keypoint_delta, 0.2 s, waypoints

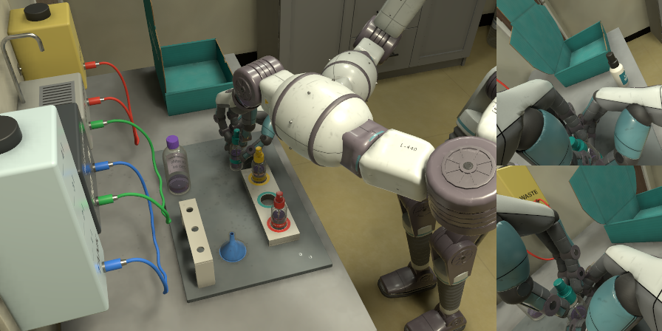R -40 837 974, -63 50 -60, -69 0 72, 25, tips 22 34 153, 31 80 154, 6 79 155. L -41 792 973, -1 100 -1, 59 0 -81, 14, tips 22 -38 153, 30 -73 154, 6 -73 154. Base. Camera 901, -1 67 74, 100 2 0

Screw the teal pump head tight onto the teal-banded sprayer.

R485500513524500489536500459t504536487i499478492m501486494 L500502498481500510521500496t499492498i500506498m501503499 B500500500
